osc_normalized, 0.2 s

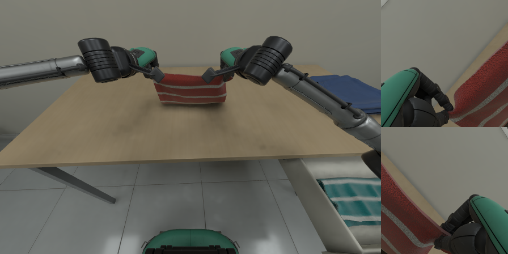R 617 -121 980, 50 -10 -86, 85 21 48, 0, tips 14 39 126, 19 53 126, 4 52 127, -12 47 122, -27 49 109. L 627 129 977, 51 0 -86, -83 27 -49, 0, tips 8 -44 122, 19 -51 124, 7 -45 63, -10 -43 56, -22 -42 51. Base. Head 0 35. Camera 189 0 1198, 66 0 -75, 0 -100 0

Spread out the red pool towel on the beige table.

[-0.108, 0.001, -0.101, 0.002, 0.035, 0.001, 1.00, 0.000, 0.000, 0.000, 0.000, 0.000, 0.000, 0.000, 0.000, 0.000, 0.000, 0.000, 0.000, 0.000, 0.000, 0.000, -0.101, 0.000, -0.092, -0.001, 0.037, 0.000, 1.00, 0.000, 0.000, 0.000, 0.000, 0.000, 0.000, 0.000, 0.000, 0.000, 0.000, 0.000, 0.000, 0.000, 0.000, 0.000, 0.000, 0.000, 0.000, 0.000, 0.000]
